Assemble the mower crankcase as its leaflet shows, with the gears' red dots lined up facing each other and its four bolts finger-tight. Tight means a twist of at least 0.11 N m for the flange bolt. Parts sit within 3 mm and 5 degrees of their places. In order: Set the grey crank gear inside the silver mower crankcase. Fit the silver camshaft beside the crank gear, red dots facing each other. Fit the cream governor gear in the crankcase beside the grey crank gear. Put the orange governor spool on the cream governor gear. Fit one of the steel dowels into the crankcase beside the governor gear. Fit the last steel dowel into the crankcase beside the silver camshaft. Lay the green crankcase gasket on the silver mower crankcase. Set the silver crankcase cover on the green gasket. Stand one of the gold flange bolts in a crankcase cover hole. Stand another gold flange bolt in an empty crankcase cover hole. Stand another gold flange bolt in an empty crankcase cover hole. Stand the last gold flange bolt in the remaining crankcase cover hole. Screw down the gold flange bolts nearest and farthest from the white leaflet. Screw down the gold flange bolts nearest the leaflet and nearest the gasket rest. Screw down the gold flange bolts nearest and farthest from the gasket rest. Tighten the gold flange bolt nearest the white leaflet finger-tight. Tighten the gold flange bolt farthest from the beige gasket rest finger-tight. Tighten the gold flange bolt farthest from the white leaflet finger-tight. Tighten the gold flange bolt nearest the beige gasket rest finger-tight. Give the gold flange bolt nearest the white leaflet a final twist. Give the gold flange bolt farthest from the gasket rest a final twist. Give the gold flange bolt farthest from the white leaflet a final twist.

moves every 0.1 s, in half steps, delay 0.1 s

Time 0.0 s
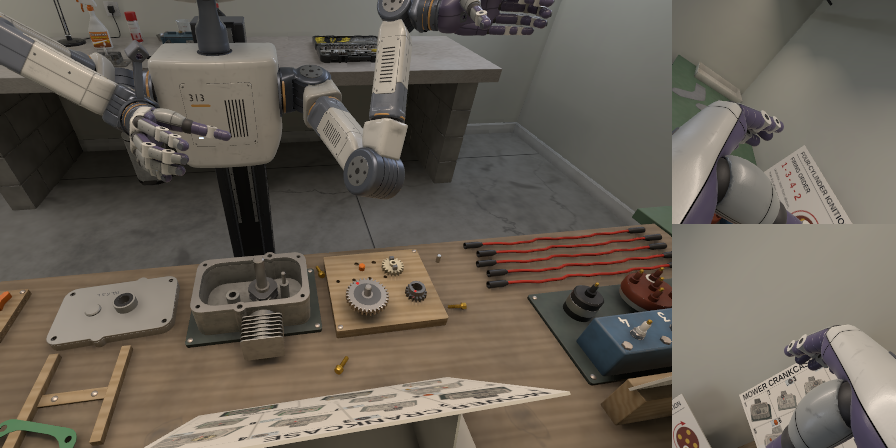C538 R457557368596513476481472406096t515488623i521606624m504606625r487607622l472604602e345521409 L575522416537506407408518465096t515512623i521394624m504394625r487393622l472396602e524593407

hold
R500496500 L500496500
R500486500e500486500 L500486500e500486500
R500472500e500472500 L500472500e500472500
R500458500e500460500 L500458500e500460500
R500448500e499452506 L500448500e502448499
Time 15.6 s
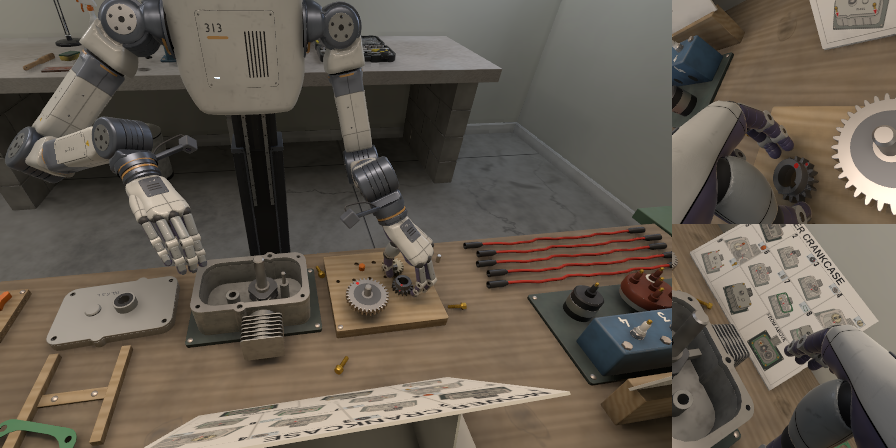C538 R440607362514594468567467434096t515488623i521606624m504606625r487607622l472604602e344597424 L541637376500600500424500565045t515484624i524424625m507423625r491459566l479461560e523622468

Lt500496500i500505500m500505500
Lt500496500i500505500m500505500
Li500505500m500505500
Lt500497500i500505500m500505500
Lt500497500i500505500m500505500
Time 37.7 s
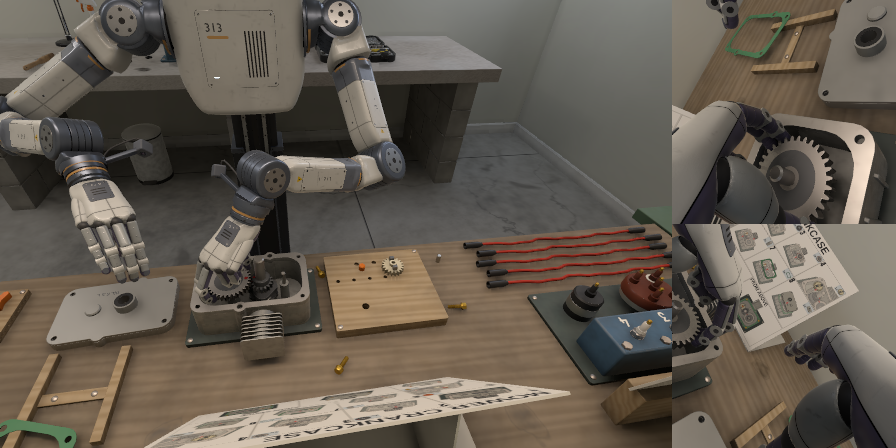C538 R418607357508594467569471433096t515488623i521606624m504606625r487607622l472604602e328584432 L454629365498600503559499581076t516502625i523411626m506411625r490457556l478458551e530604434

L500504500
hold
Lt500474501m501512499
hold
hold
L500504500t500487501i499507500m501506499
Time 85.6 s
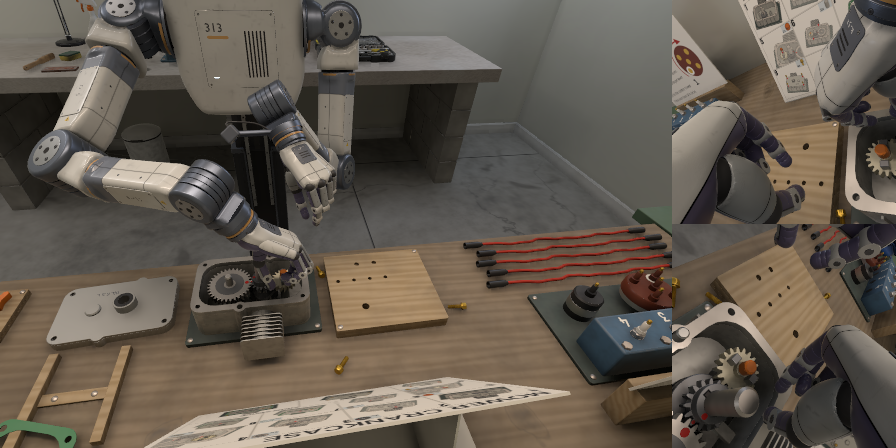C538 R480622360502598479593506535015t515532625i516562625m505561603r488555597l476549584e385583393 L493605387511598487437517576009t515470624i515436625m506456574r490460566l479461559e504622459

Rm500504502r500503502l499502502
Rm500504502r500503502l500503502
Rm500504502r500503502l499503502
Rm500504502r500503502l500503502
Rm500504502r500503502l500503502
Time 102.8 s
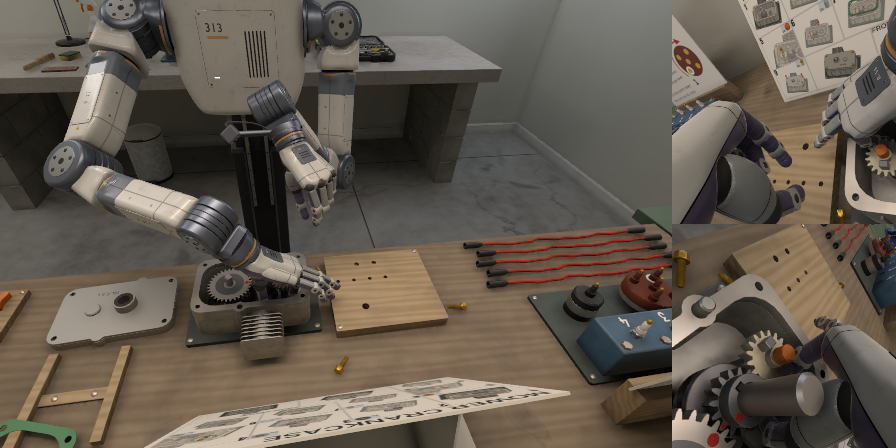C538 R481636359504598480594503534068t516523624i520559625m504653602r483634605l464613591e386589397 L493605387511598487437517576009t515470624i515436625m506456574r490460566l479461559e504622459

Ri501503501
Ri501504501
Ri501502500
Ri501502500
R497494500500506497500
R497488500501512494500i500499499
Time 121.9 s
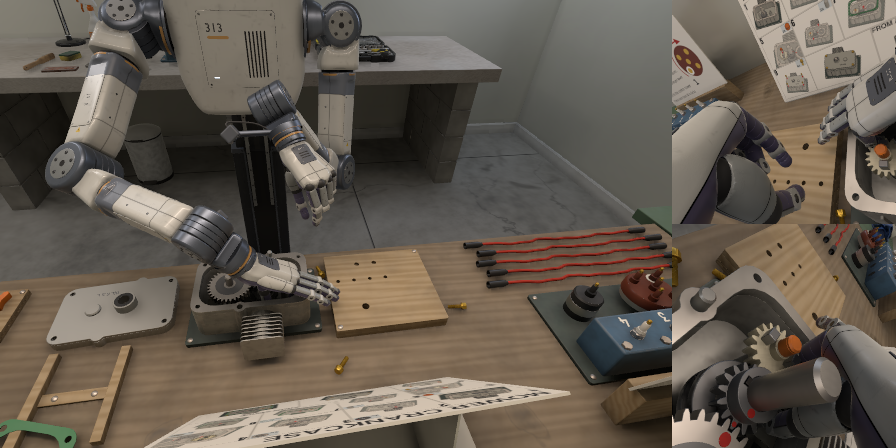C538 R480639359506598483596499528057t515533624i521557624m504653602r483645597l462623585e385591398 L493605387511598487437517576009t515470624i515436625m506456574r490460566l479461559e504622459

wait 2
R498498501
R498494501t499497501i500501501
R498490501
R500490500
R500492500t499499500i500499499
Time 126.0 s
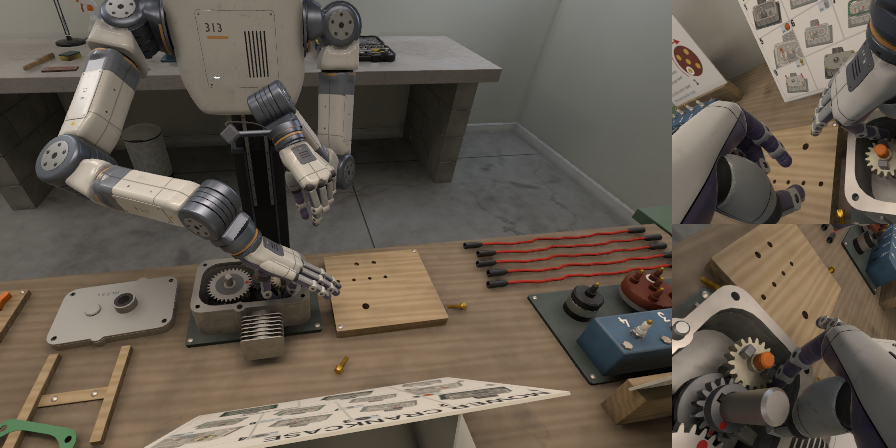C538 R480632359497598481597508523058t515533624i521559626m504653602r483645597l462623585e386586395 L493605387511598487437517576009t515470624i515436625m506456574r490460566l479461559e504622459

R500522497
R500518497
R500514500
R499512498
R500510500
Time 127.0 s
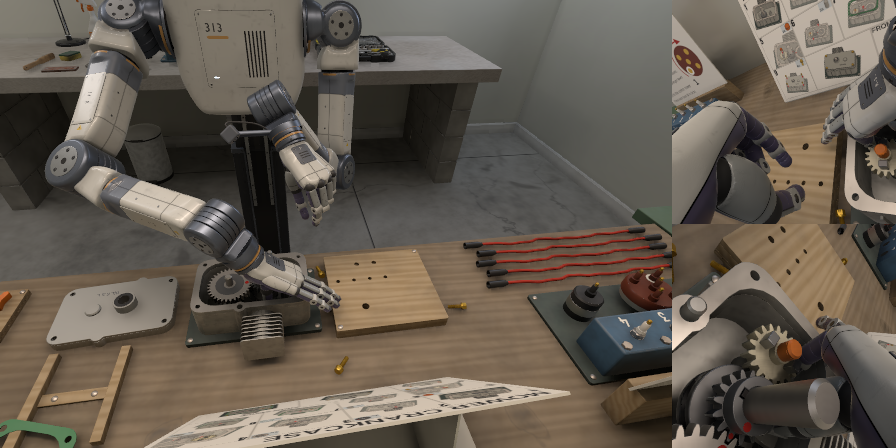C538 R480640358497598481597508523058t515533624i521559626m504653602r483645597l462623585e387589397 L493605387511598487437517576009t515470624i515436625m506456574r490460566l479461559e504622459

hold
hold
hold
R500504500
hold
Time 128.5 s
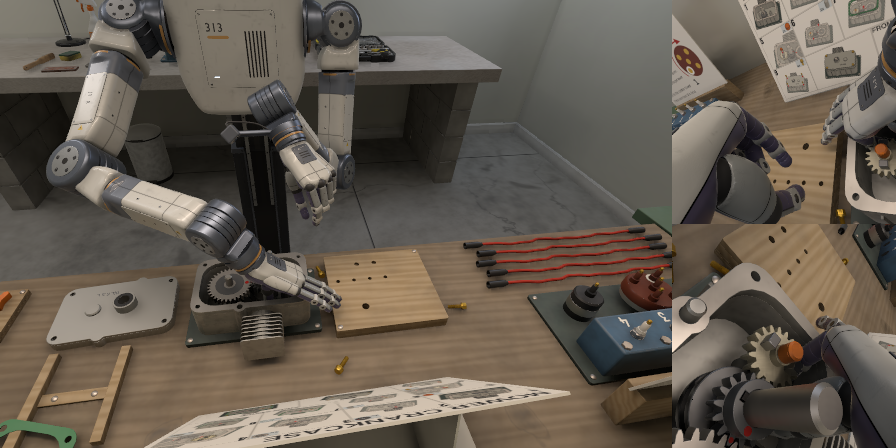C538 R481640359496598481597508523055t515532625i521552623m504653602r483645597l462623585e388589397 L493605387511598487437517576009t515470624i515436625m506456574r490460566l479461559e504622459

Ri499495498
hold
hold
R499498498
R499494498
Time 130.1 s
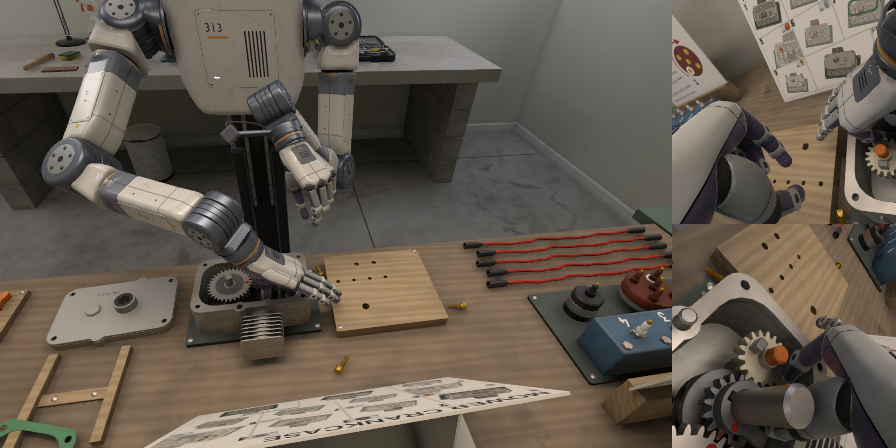C538 R480635358497598481597508523057t515530625i521551623m504653602r483645597l462623585e387588395 L493605387511598487437517576009t515470624i515436625m506456574r490460566l479461559e504622459

R500460500
R499450498 L496500498500506500500
R496446498 L492500496499514498500
R491446494500502500500 L492500496499518498500
R480452489502506499500 L492500496499520498500
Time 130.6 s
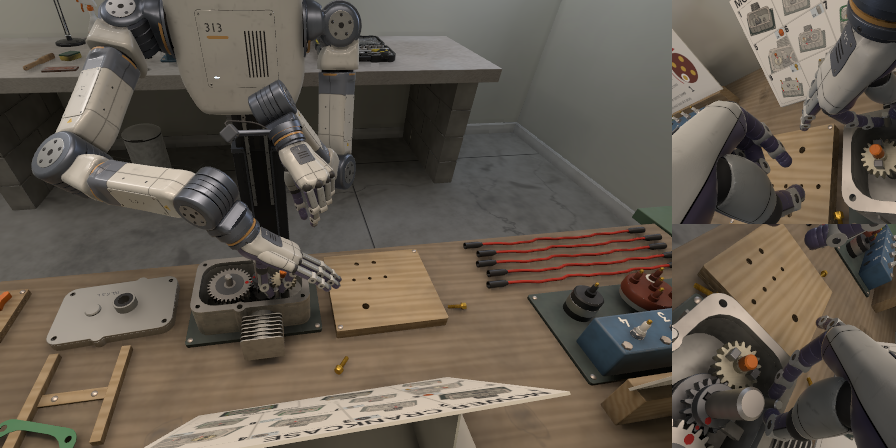C538 R480624358497598481597508523057t515530625i521551623m504653602r483645597l462623585e386584393 L492605387511598486442518580009t515470624i515436625m506456574r490460566l479461559e505622460

R464466484502510499500 L491500494497518500500
R450480477500512497500 L491500494497516500500
R444492476500512497500 L493500497500510500500
R448502478500510497500
R459512483 L500500500500502500500
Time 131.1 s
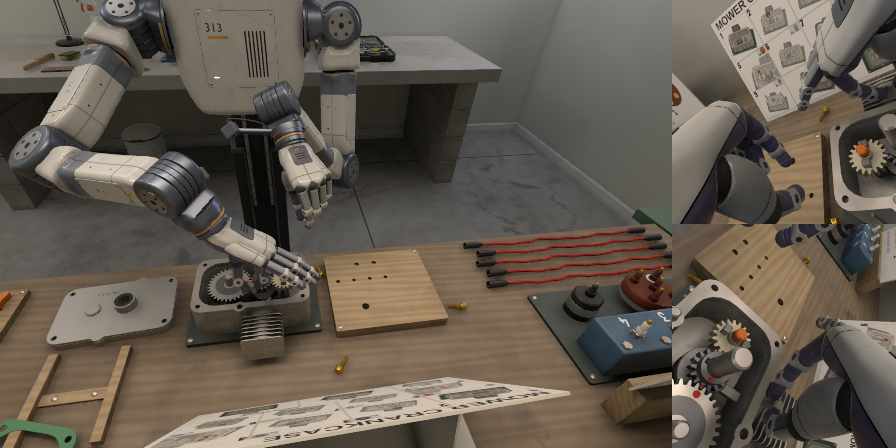C538 R468618353497598482599505513057t515530625i521551623m504653602r483645597l462623585e376582394 L490605386509598484453519586009t515470624i515436625m506456574r490460566l479461559e507623461

R470520489500502500500
R484516494
R495506496
hold
hold
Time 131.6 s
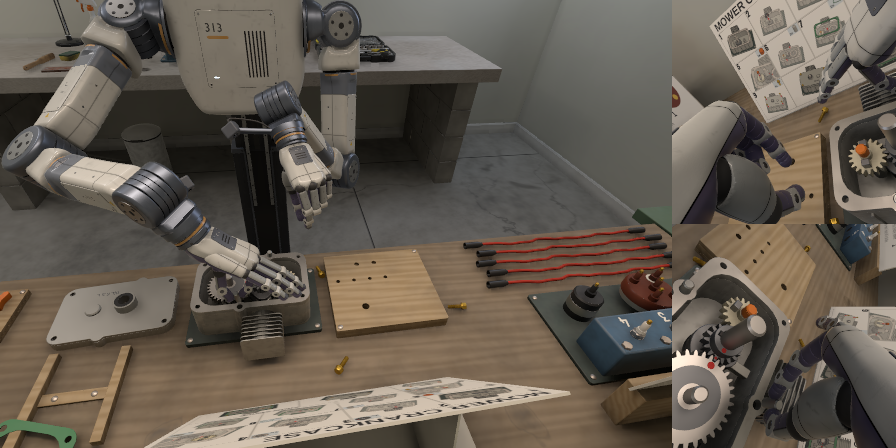C538 R464621351497598482599505512057t515530625i521551623m504653602r483645597l462623585e373583395 L490605386509598483453519586009t515470624i515436625m506456574r490460566l479461559e507623461

hold
R501506502499500506500
R503510500496500512500
R506514501494500516500e516486489
R504512499494502516500
R503508500
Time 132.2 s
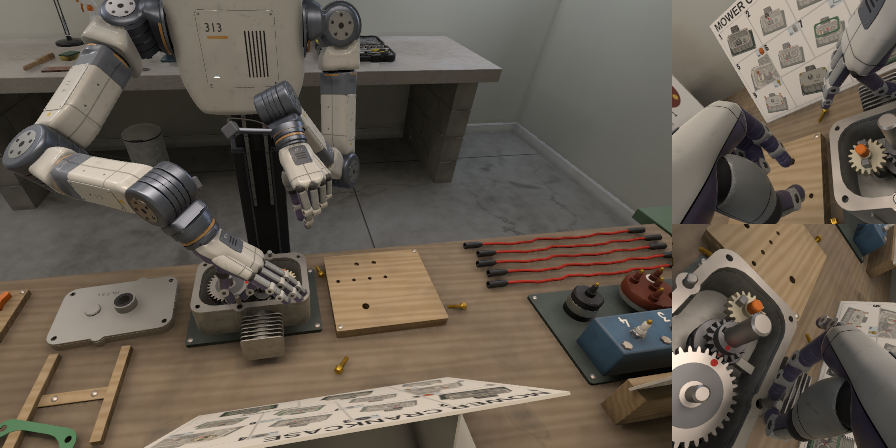C538 R464623351488597479598515511057t515530625i521551623m504653602r483645597l462623585e376581393 L490605386509598483453519586009t515470624i515436625m506456574r490460566l479461559e507623461

R501502502498500504500 L500500500
hold
hold
hold
R499504498
R499508498
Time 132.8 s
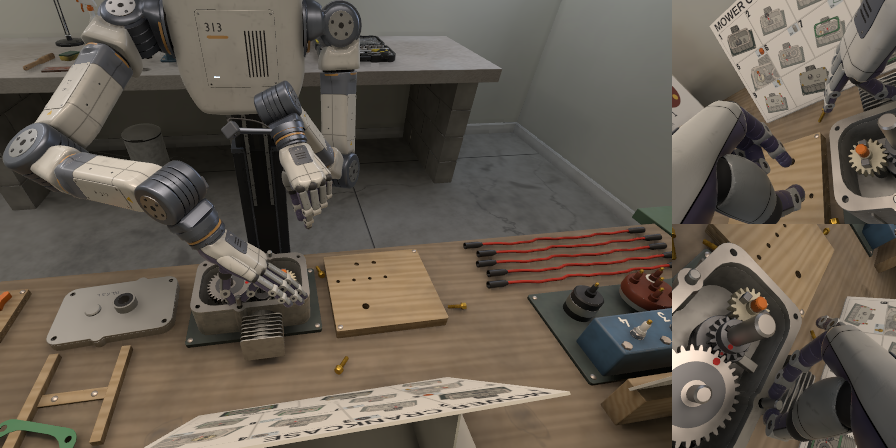C538 R464624351486597478598517511057t515530625i521551623m504653602r483645597l462623585e376580393 L490605386509598483453519586009t515470624i515436625m506456574r490460566l479461559e507623461

R499512498
R500510500
R500510500
R500510500
hold
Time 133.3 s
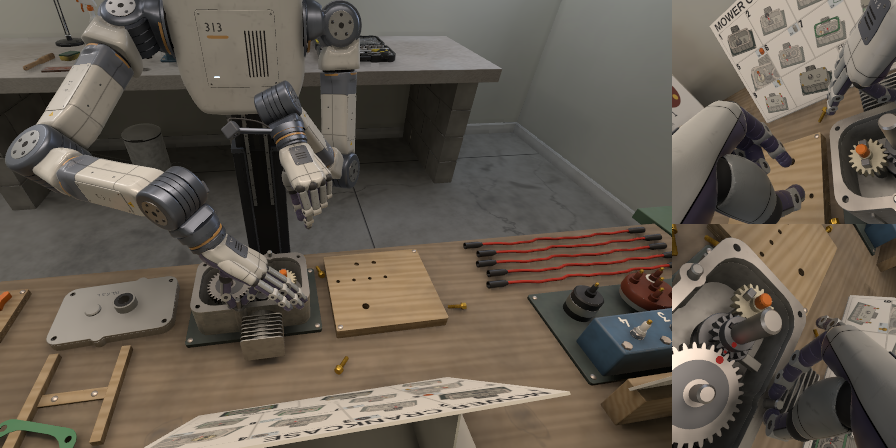C538 R464626351486597478598517511057t515530625i521551623m504653602r483645597l462623585e376582394 L490605386509598483453519586009t515470624i515436625m506456574r490460566l479461559e507623461

hold
hold
hold
R500500500
hold
hold
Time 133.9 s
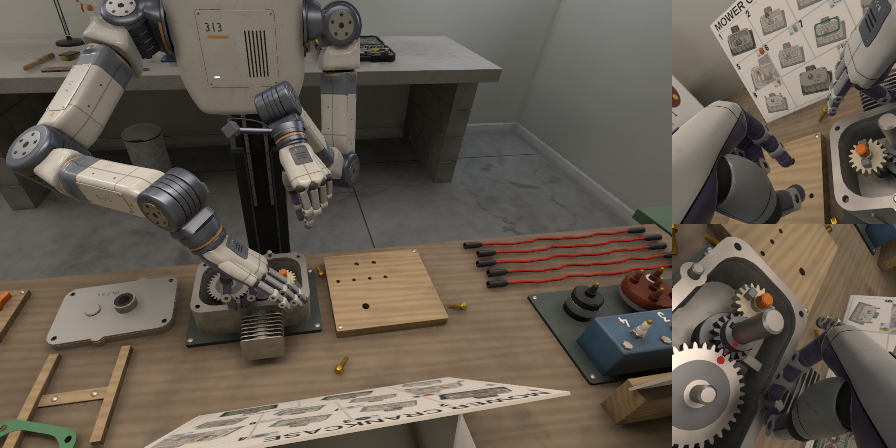C538 R464626351486597478598517511057t514530625i521550623m504653602r483645597l462623585e376582394 L490605386509598483453519586009t515470624i515436625m506456574r490460566l479461559e507623461

Rt500501500i500504500
Rt500501500i499504500
Rt500501500i499504500
Rt500500499i499504500
Rt500499500i500505501
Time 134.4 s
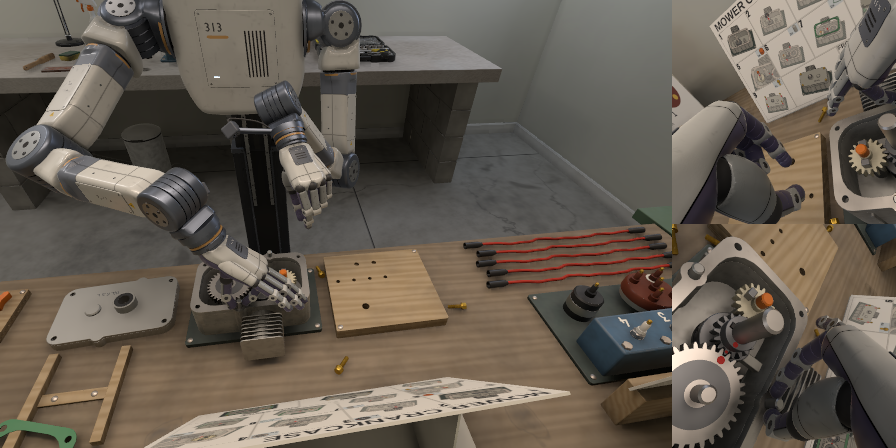C538 R464626351486597478598517511058t514530625i520554622m504653602r483645597l462623585e376582394 L490605386509598483453519586009t515470624i515436625m506456574r490460566l479461559e507623461

Rt500499500i501506501
Ri502508502
R500500500t500501500i503509503
Rt500501500
Ri502505502
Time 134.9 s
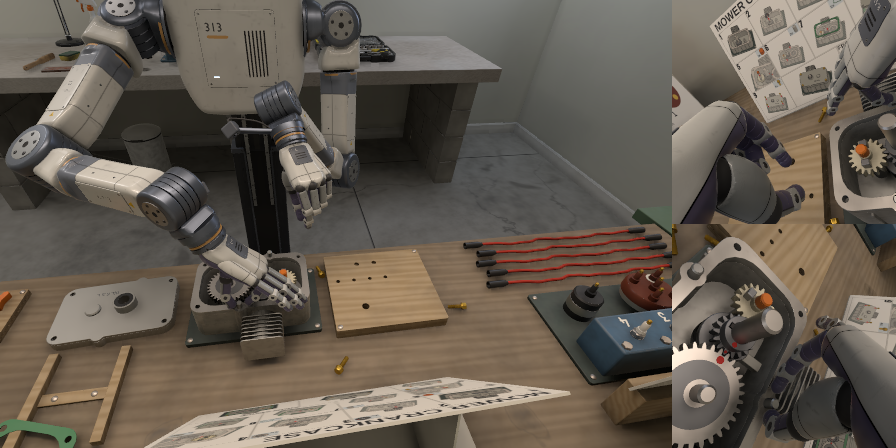C538 R464626351486597478598517511062t514530625i522559623m504653602r483645597l462623585e376581393 L490605386509598483453519586009t515470624i515436625m506456574r490460566l479461559e507623461

Ri500504502
Ri499503501
Ri498502501
R497504500i498502501
R493502497
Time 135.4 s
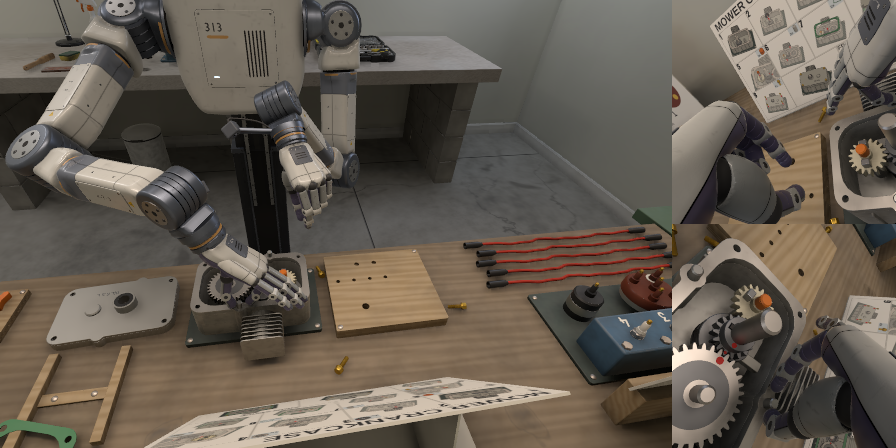C538 R464626351486597478598517511061t514530625i521559624m504653602r483645597l462623585e376581393 L490605386509598483453519586009t515470624i515436625m506456574r490460566l479461559e507623461

R491498494i499501501
R494492495i500501501
R495480496502502496500i501499500
R497466500503508490500
R494456499505514482500i501500500
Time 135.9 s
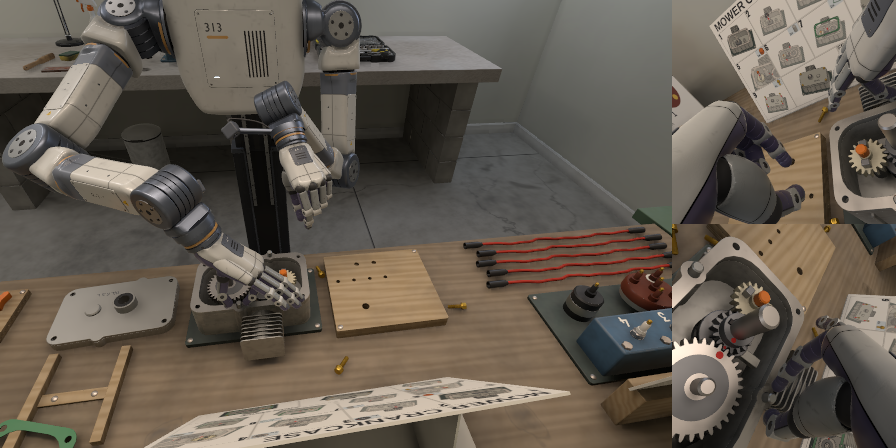C538 R463623350488597479598515510062t514530625i520560625m504653602r483645597l462623585e374581394 L490605385509598483453519586009t515470624i515436625m506456574r490460566l479461559e507623461

R493450497504520475500
R493458497504518478500
R494478499
hold
R502500499500500500500
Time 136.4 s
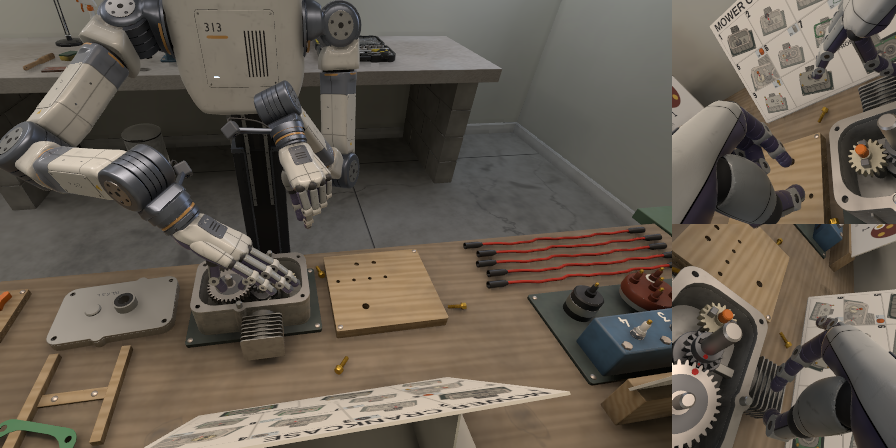C538 R462614350499598483600500499062t514530625i521560625m504653602r483645597l462623585e369581395 L490605386509598483453519586009t515470624i515436625m506456574r490460566l479461559e507623461

hold
R500496503 L502498506
R490476517 L505484538
R480452534 L508472567
R475438542 L507478559
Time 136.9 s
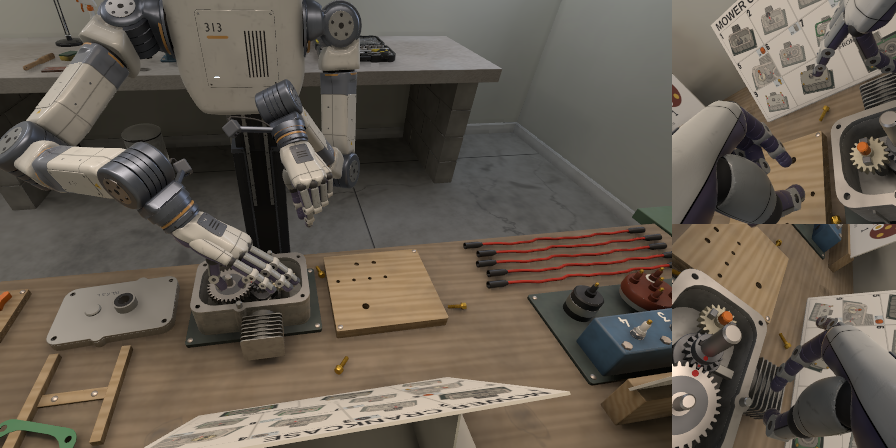C538 R461611352499598482600500499062t514530625i521560625m504653602r483645597l462623585e366580396 L491604390509598483453519586009t515470624i515436625m506456574r490460566l479461559e508623463

R475440542
R484464526 L502500503
hold
L500500497
R502500499
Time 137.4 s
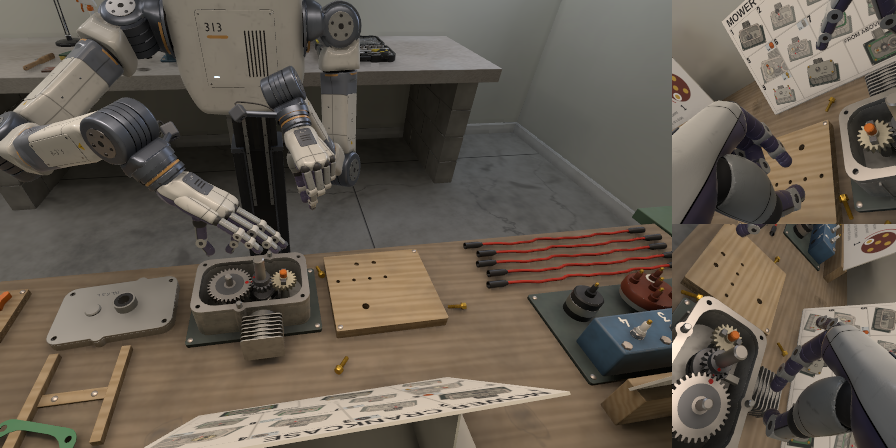C538 R457601359500598482600500499062t514530625i521560625m504653602r483645597l462623585e362577396 L492602395509598483453519586009t515470624i515436625m506456574r490460566l479461559e508624464

hold
hold
B500500501
B500496508
B500489520
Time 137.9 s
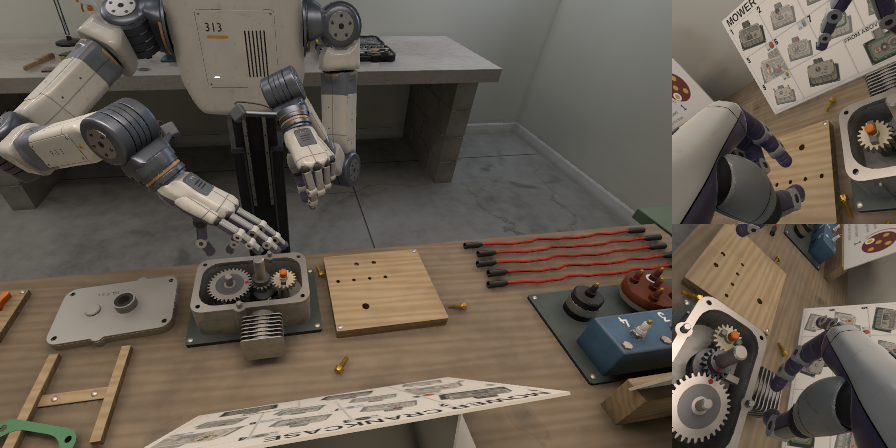C538 R457601359500598482600500499062t514530625i521560625m504653602r483645597l462623585e362577395 L492601395509598483453519586009t515470624i515436625m506456574r490460566l479461559e508624465

B499479536
B499471550
B498465561
B496461570
B494459575
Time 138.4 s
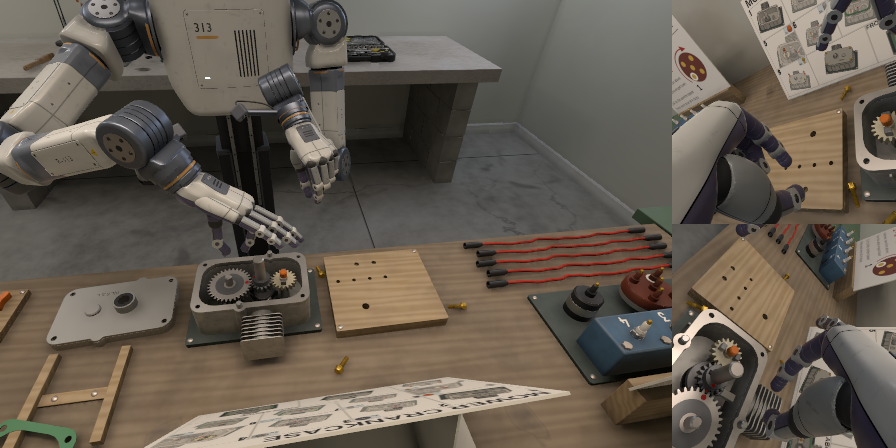C538 R466601360502598483599500515062t514530625i521560625m504653602r483645597l462623585e367577380 L494602402512598485440519578009t515470624i515436625m506456574r490460566l479461559e497624474

B491458577
B489459575
B488462571
B488468562
B488474552
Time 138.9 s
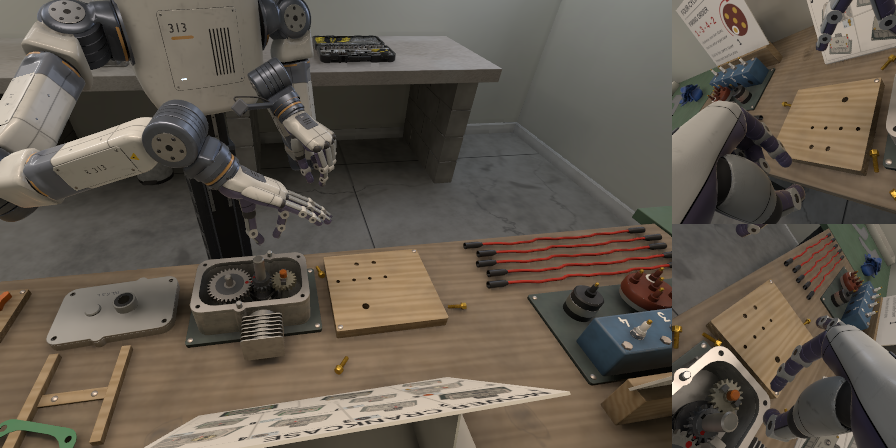C538 R478601371507598484591500541062t514530625i521560625m504653602r483645597l462623585e377577364 L494601418515598488422519559009t515470624i515436625m506456574r490460566l479461559e478624489

B491481538
B494489524
hold
hold
hold
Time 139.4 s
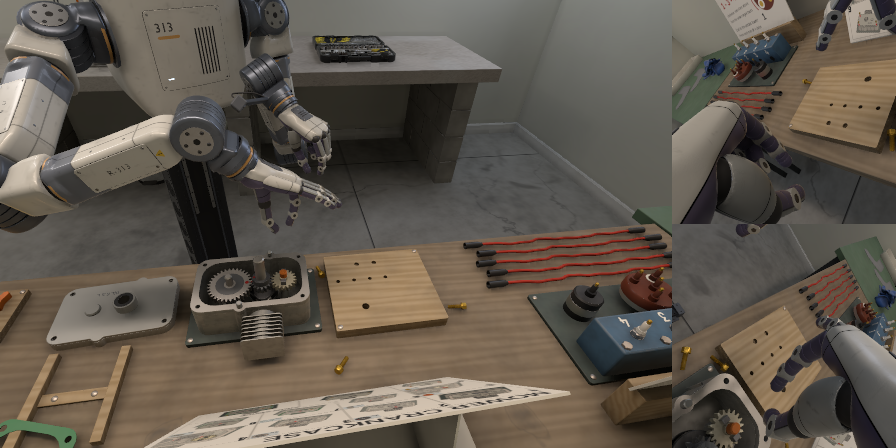C538 R481601377508598485587500549062t514530625i521560625m504653602r483645597l462623585e381577361 L493601425516598490416519551009t515470624i515436625m506456574r490460566l479461559e472624493

hold
hold
hold
hold
hold
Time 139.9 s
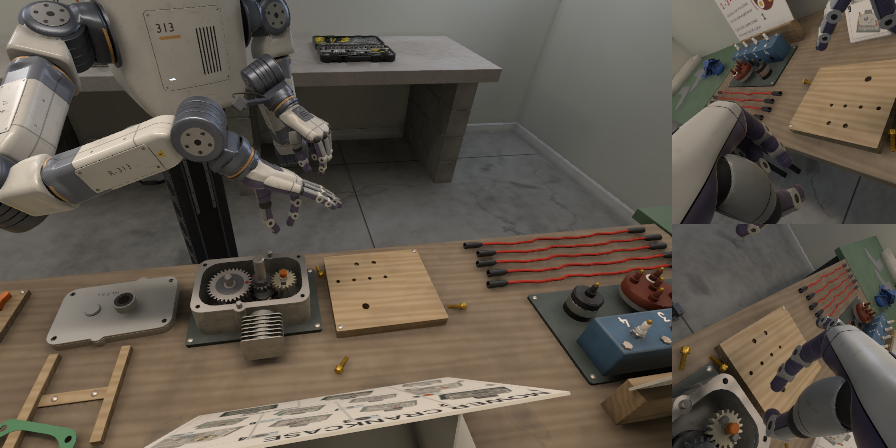C538 R481601376508598485587500549062t514530625i521560625m504653602r483645597l462623585e381577361 L493601425516598490416519551009t515470624i515436625m506456574r490460566l479461559e472624493

hold
Rt500498501i500504502m500497503
Rt500487502i499517504m499474518r500486512l500497504
Rt500474501i497532502m499421518r502441523l505472518
Rt501464498i496537497m501399482r506405497l513432510
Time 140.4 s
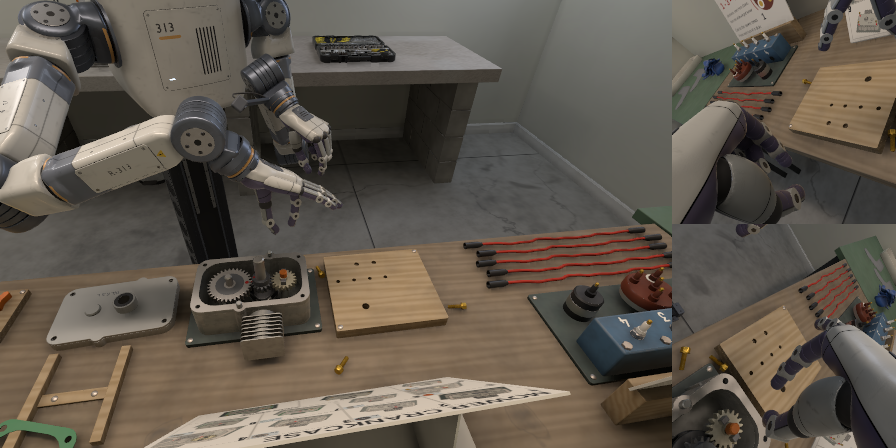C538 R482601376508598485587500549065t514527626i521567627m504646608r483642600l462623586e381577361 L493601425516598490416519551009t515470624i515436625m506456574r490460566l479461559e472624493

Rt501471497i495528495m503423453r507414457l516422478
Rt501481496r504455447l511447457
Rt500492498
Rm500499495
Rl500500496
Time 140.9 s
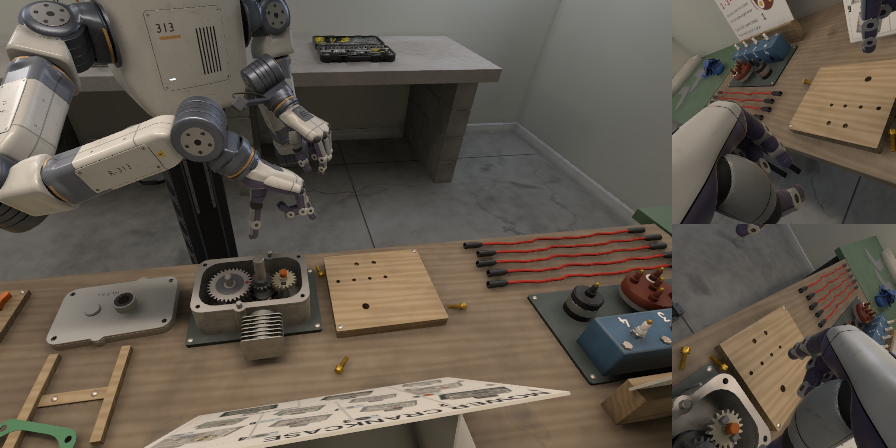C538 R482601376508598485587500549072t515488623i515606624m506544575r490541567l478539562e381577361 L493601425516598490416519551009t515470624i515436625m506456574r490460566l479461559e472624493

R499500498t500502501i500498501
R475504478501506502500t500511501i500489501 L510496493500510497500
R442510445503514500500l501500500 L523490484501524494500
R417516424503520500500t500513501i500487499 L530488477503532493500
R410518417503520500500i500487489 L530486474503536493500
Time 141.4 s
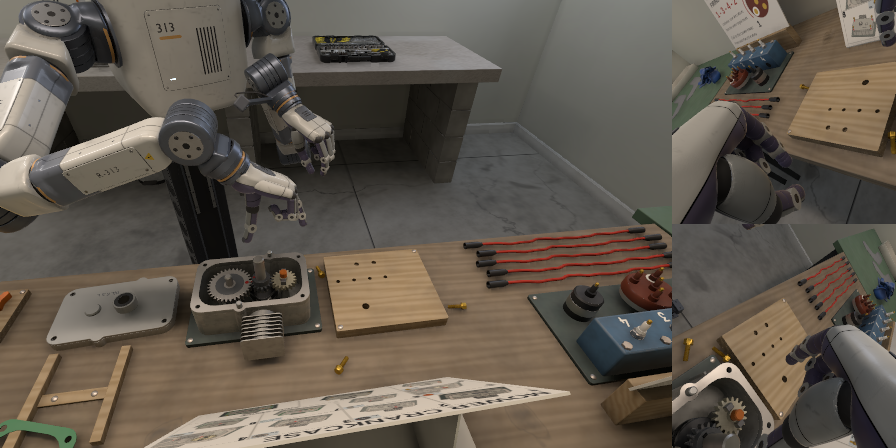C538 R477602372507599485589500545060t515495624i515596625m506544574r490540566l478539560e375577360 L495601424517598489421520557009t515470624i515436625m506456574r490460566l479461559e475623493

R411520418503520500500i501485483 L532488475501536492500e555488513
R412520420502520499500t500501497i501489485 L534490476499536491500e575482523
R414520423498520497500t500504493i501491492 L536494478500536493500e570480527
R412522423495520493500t500509486i501490498 L534494476500536493500e554482525
R410526421494520492500t500511484i500495500 L533496474500536493500
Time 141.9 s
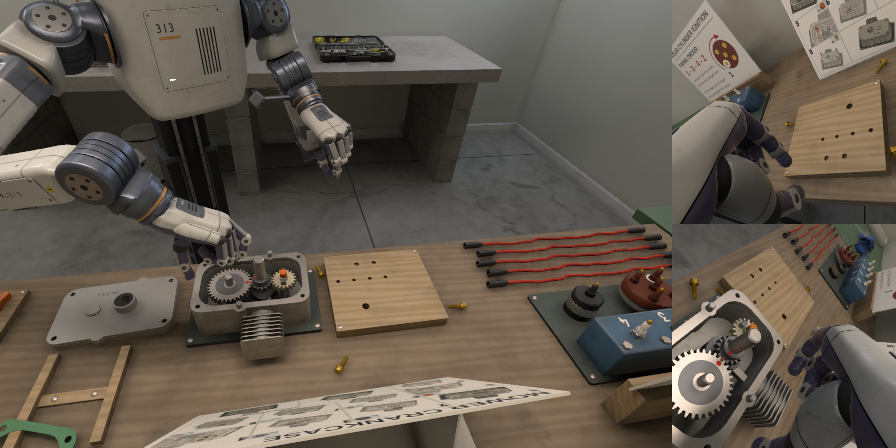C538 R452607349506599484596498527037t516507621i516574608m506544574r490540566l479539560e345573363 L504598417520597485447524581009t515470624i515436625m506456574r490460566l479461559e492619498

R410528421491520491500t501510488i501495500 L532498475499536491500
R412528423494520492500t501510494i500497500 L534500476497536492500
R414528423497520495500t501510498 L536502478497536492500
R416530422503520498500t500503499i500497499l500500499 L536504478497536492500
R415534420508520501500t500497500i500499500 L534506476495536493500
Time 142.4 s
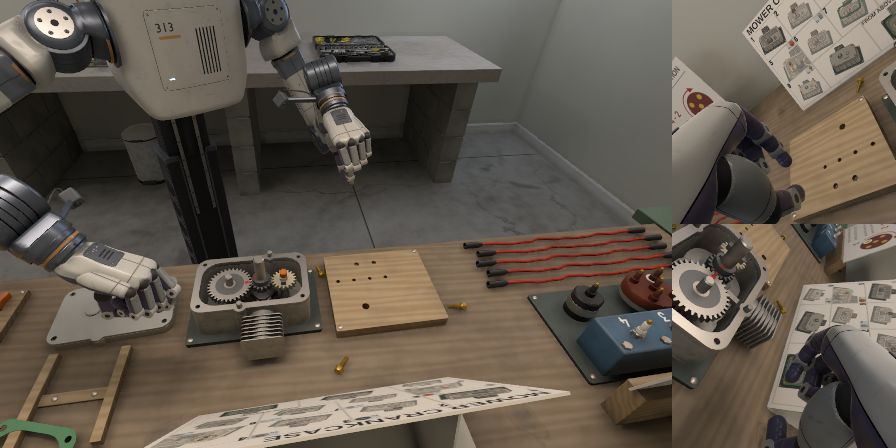C538 R430614329509597479599493510017t517523607i517567608m506544574r490540566l479539560e327567370 L513598410521595477477527593009t515470624i515436625m506456574r490460566l479461559e502614504

R417536419512520504500t501502500 L534506476495534493500
R415536418516520509500 L534508476495534493500
R418536421517520507500 L525504483497526495500
R418538421516520506500t500505498i501495498m500500499r500500499e511506495 L513502491
R416540422513518505500t500499500i500501500m501500500r500499500e518506490
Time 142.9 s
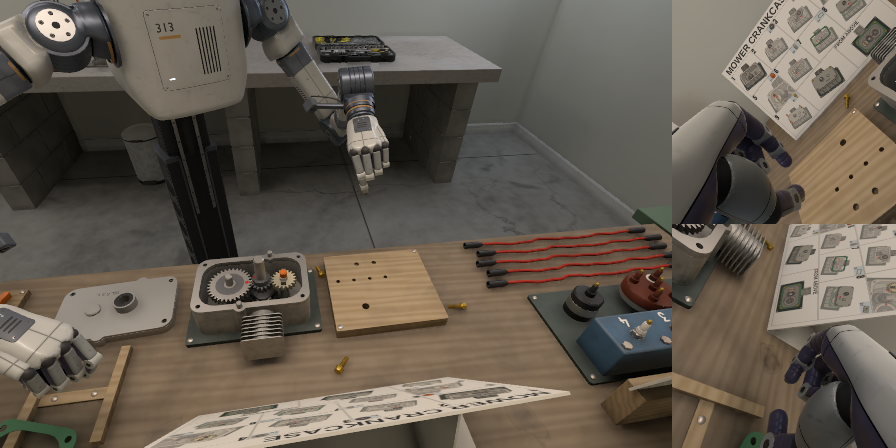C538 R408623310503600491600497492015t517526607i517567608m506544574r490540566l479539559e326567370 L520599404518593469504531595009t515470624i515436625m506456574r490460566l479461559e509610507

R415542420511518505500t500501500i500501500m500500501r500500501
R417542424507520503500m500500501r500500501l500500501
R419544423506520501500
R421542426503518500500
R425542431503518500500
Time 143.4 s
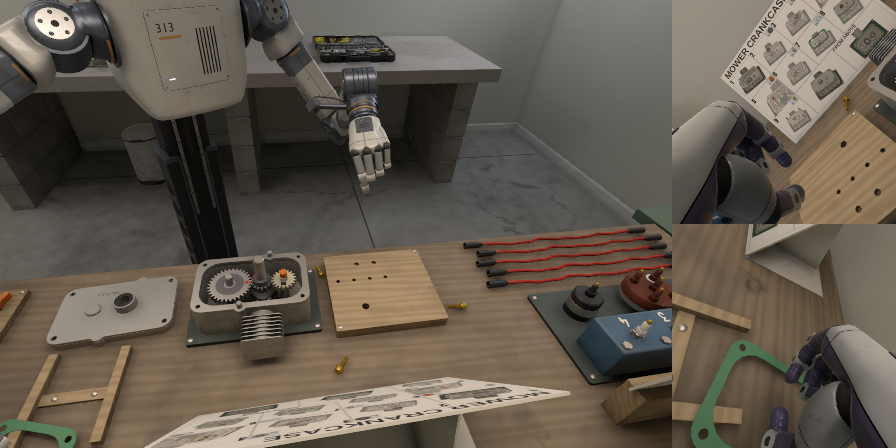C538 R387634290500600499597500475013t517527606i517567607m506543575r490540566l478539560e335572367 L520599404518593469504531595009t515470624i515436625m506456574r490460566l479461559e509610507

R440532446501514502500
R469518470
R491506491498502501500
hold
hold
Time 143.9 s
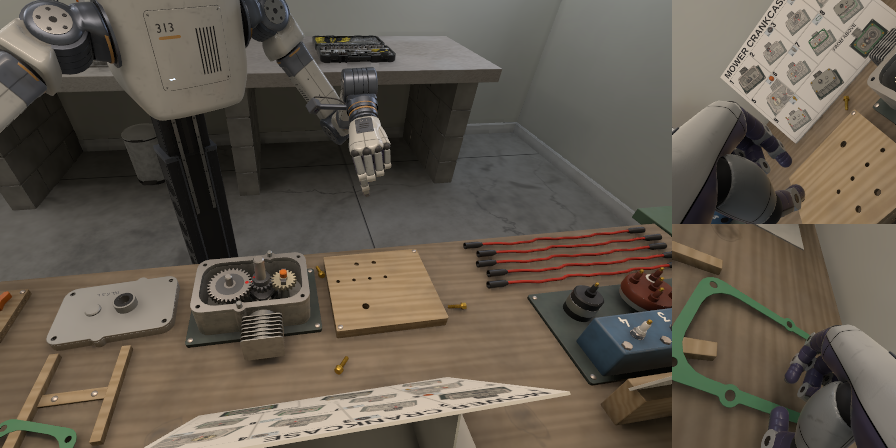C538 R377640281500600500595500468013t517527606i517567607m506543575r490540567l478539560e343573364 L520599404518593469504531595009t515470624i515436625m506456574r490460566l479461559e508610507

R499524506
R500550510
R502556510 L500502500
R502538503
R501520502
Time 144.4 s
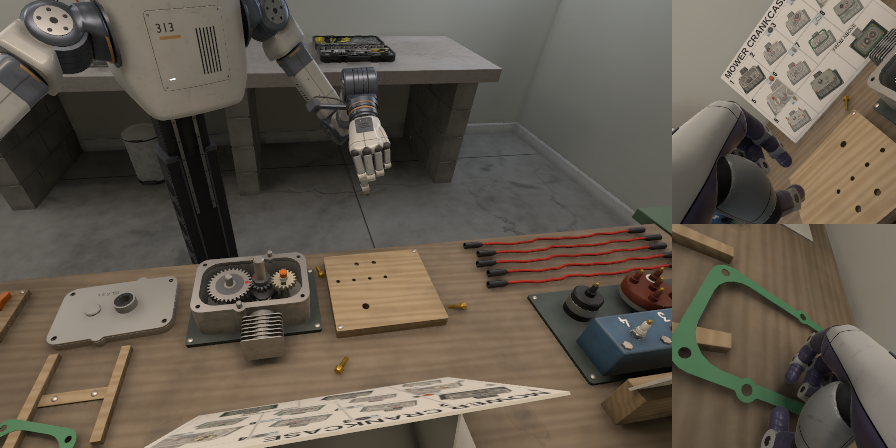C538 R377647283500600500595500468013t517527606i517567607m506543575r490540567l478539560e345576364 L520599404518593469504531595009t515470624i515436625m506456574r490460566l479461559e508610507

hold
hold
Rt500505500i500495500
hold
hold
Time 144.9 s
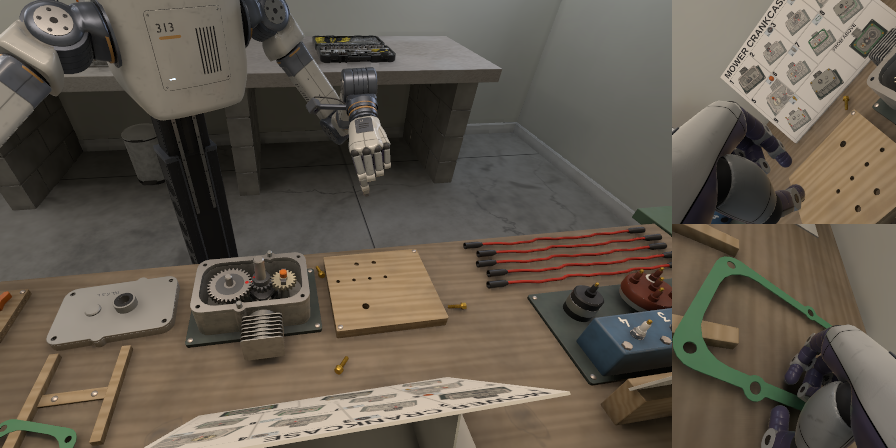C538 R377649283500600500595500468008t517531606i518564608m506543574r490540567l478539560e347577364 L520599404518593469504531595009t515470624i515436625m506456574r490460566l479461559e508610507

Ri500495500
Rt500501500i501495500
Rt500501500
Rt500503500
Rt500503500i500499500
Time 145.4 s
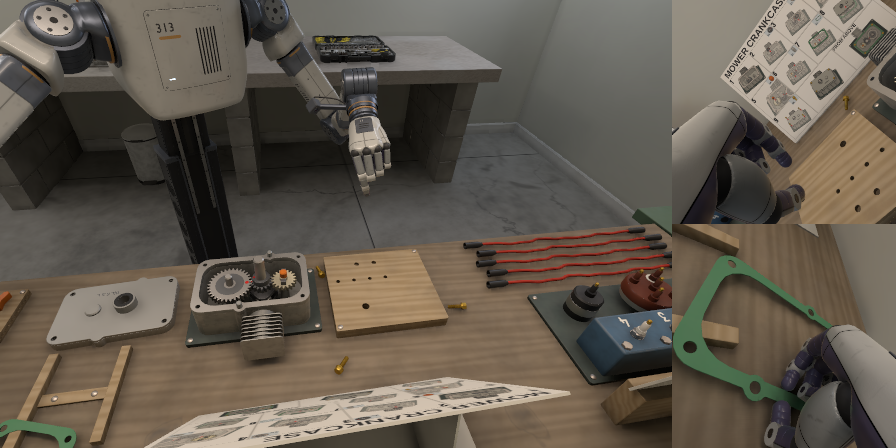C538 R377649283500600500595500468003t517533606i519558608m506543574r490540567l478539560e347577364 L520599404518593469504531595009t515470624i515436625m506456574r490460566l479461559e508610507

Rt500501499i500498499m500500499r500500499l501500499
Rm500500497r500500497l501500498
Ri500497499l501500497
Rt500501499m500500497r500500497
Rm500500497r500500497l500501498
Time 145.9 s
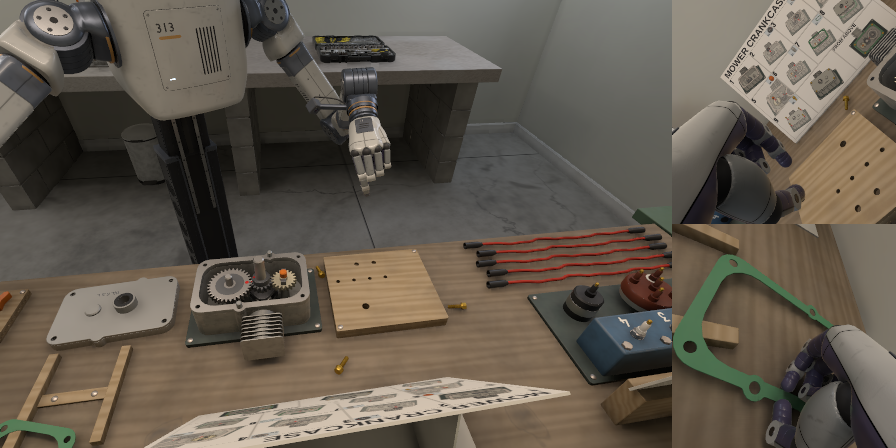C538 R377649283500600500595500468001t517534606i519557607m506543571r490540564l479539557e347577364 L520599404518593469504531595009t515470624i515436625m506456574r490460566l479461559e508610507

hold
Rm500500498r500501498l500501499
Rt500502500i500498500l500501499
Ri500498499
hold
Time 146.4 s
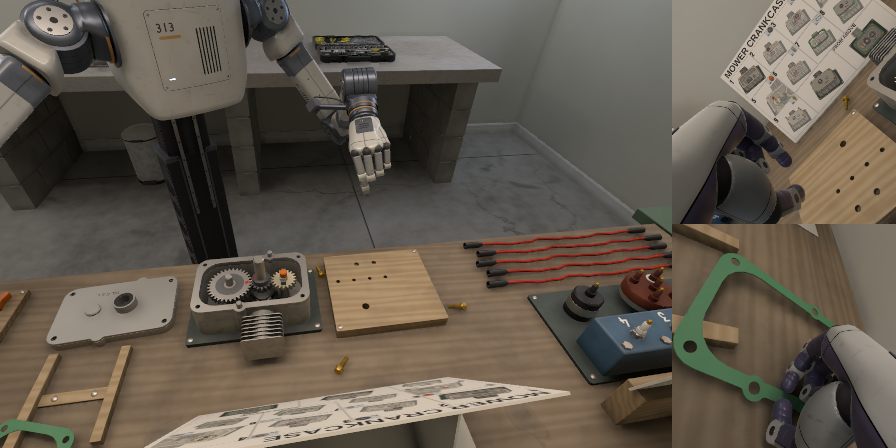C538 R377649283500600500595500468000t517534606i519556608m506544569r490541561l479540555e347577364 L520599404518593469504531595009t515470624i515436625m506456574r490460566l479461559e508610507

R500496500
R500490500
R499480498
R500472500
R500464500
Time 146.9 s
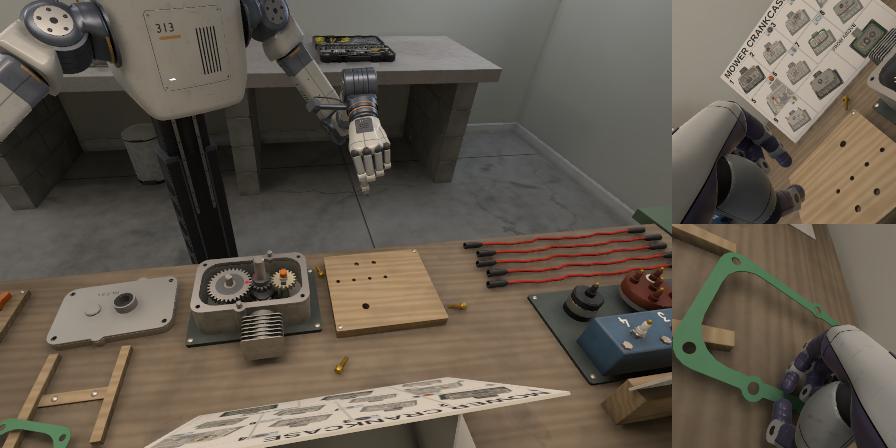C538 R377646283500600500595500468000t517535606i519556608m506544569r490541561l479541555e344576365 L520599404518593469504531595009t515470624i515436625m506456574r490460566l479461559e508610507

R498458501
R500464500
hold
hold
hold
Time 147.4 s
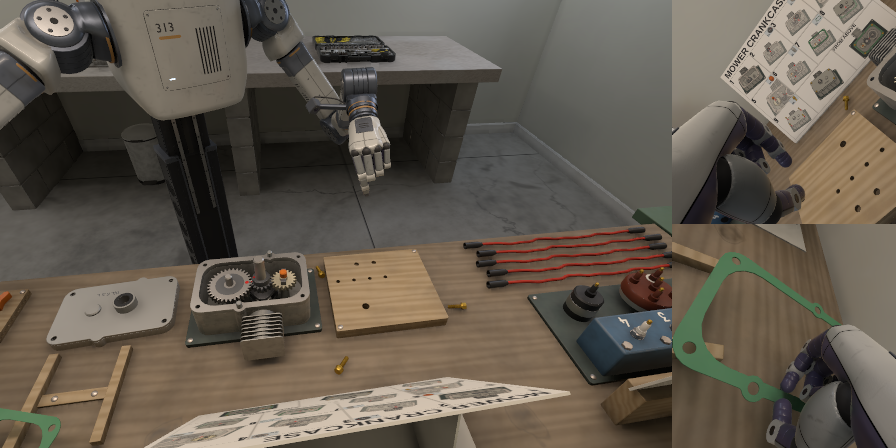C538 R377639283500600500595500468000t517535606i519556608m506544568r490541561l479541555e340573365 L520599404518593469504531595009t515470624i515436625m506456574r490460566l479461559e508610507

R505478521500508500500e448482517
R512458545500514500500e408464533
R516448565500516500500
R523450567500516500500
R529454565501518502500
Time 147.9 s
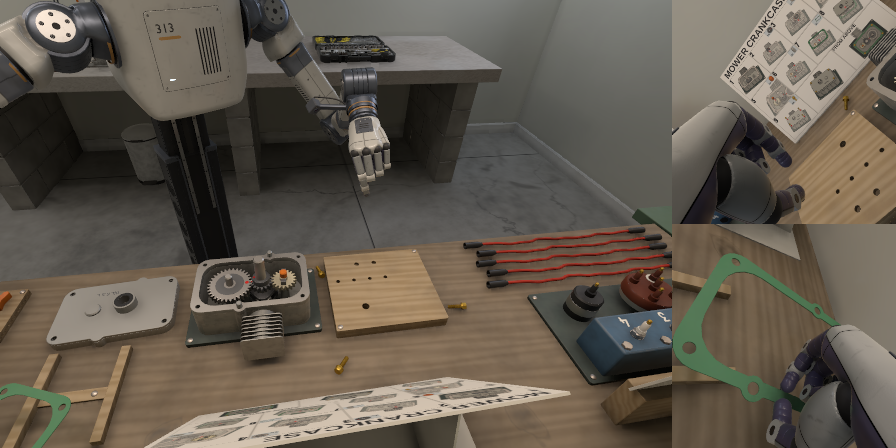C538 R380630293499600499591500458000t517535606i519556608m506544568r490541561l479541555e322564372 L520599405518593469504531595009t515470624i515436625m506456574r490460566l479461559e508610507

R534462566501522502500
R537466570501524502500
R540470575501526502500
R544470577500528500500
R546472575500528500500
